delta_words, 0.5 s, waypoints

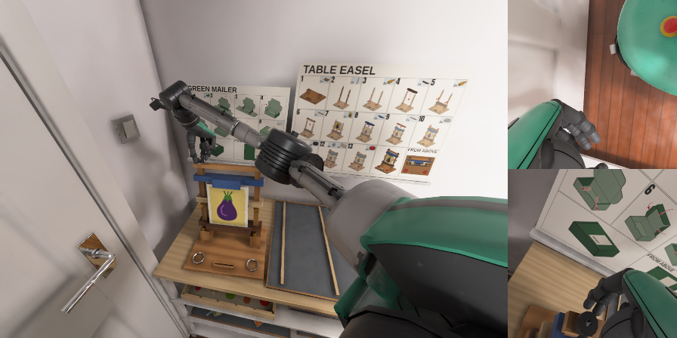R -190 291 536, -5 97 -24, 38 24 89, 31, tips 15 24 125, 24 70 126, 6 69 125, -10 40 66, -22 39 59. L -288 969 -307, 27 72 -65, 50 -67 -54, 25, tips 15 -27 124, 21 -67 126, 4 -66 125, -12 -68 122, -27 -70 109. Base. Head -36 31. Camera 1451, 1 53 85, 100 -1 0

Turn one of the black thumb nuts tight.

R down 1 tipaway 1 ccw 56 tipleft 11 close 1t500500500m500500500r500500501l500500501 L right 0 open 1t500500500i500500499m500501500l500499500 B500500500 E500500
